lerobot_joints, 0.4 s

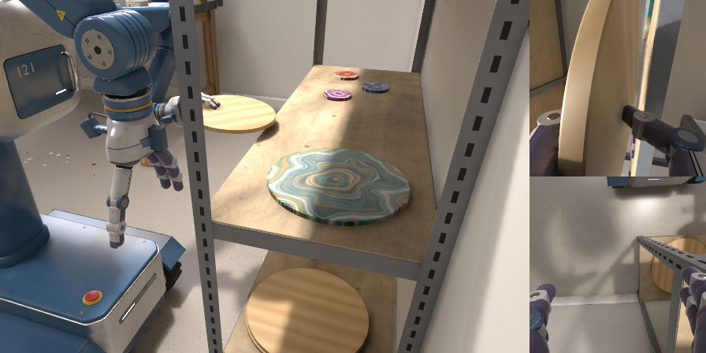R joints 150 0 97 0 -51 -90, 546 -225 710, 0 0 -100, 0 100 0, 126, tips 0 -75 146, 12 74 147, -12 74 147. L joints 102 72 138 -74 104 -46, 401 340 640, 99 5 16, 16 1 -99, 5, tips 0 11 143, 12 -11 147, -12 -11 147. Torso joints 399. Camera 853 -623 1041, -25 82 -51, 95 30 0
{"right_j1.pos": 149.8, "right_j2.pos": 0.0, "right_j3.pos": 97.5, "right_j4.pos": 0.0, "right_j5.pos": -51.4, "right_j6.pos": -90.0, "right_grip.pos": 100, "right_thumb_x.pos": 0.0, "right_thumb_y.pos": -74.9, "right_thumb_z.pos": 145.6, "right_index_x.pos": 11.5, "right_index_y.pos": 73.6, "right_index_z.pos": 146.7, "right_middle_x.pos": -11.5, "right_middle_y.pos": 73.6, "right_middle_z.pos": 146.7, "left_j1.pos": 102.1, "left_j2.pos": 72.2, "left_j3.pos": 137.5, "left_j4.pos": -74.4, "left_j5.pos": 103.6, "left_j6.pos": -45.8, "left_grip.pos": 4, "left_thumb_x.pos": 0.0, "left_thumb_y.pos": 11.0, "left_thumb_z.pos": 143.2, "left_index_x.pos": 11.5, "left_index_y.pos": -11.1, "left_index_z.pos": 146.8, "left_middle_x.pos": -11.5, "left_middle_y.pos": -11.2, "left_middle_z.pos": 147.0, "t1.pos": 399.2}

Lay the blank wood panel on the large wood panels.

{"right_j1.pos": 150.0, "right_j2.pos": 0.0, "right_j3.pos": 97.7, "right_j4.pos": 0.0, "right_j5.pos": -51.3, "right_j6.pos": -90.0, "right_grip.pos": 100, "right_thumb_x.pos": 0.0, "right_thumb_y.pos": -74.9, "right_thumb_z.pos": 145.6, "right_index_x.pos": 11.5, "right_index_y.pos": 73.6, "right_index_z.pos": 146.8, "right_middle_x.pos": -11.5, "right_middle_y.pos": 73.6, "right_middle_z.pos": 146.8, "left_j1.pos": 88.8, "left_j2.pos": 76.8, "left_j3.pos": 131.6, "left_j4.pos": -93.9, "left_j5.pos": 99.1, "left_j6.pos": -42.8, "left_grip.pos": 0, "left_thumb_x.pos": 0.0, "left_thumb_y.pos": -15.0, "left_thumb_z.pos": 128.2, "left_index_x.pos": 11.5, "left_index_y.pos": 15.8, "left_index_z.pos": 131.8, "left_middle_x.pos": -11.5, "left_middle_y.pos": 15.9, "left_middle_z.pos": 132.0, "t1.pos": 399.4}
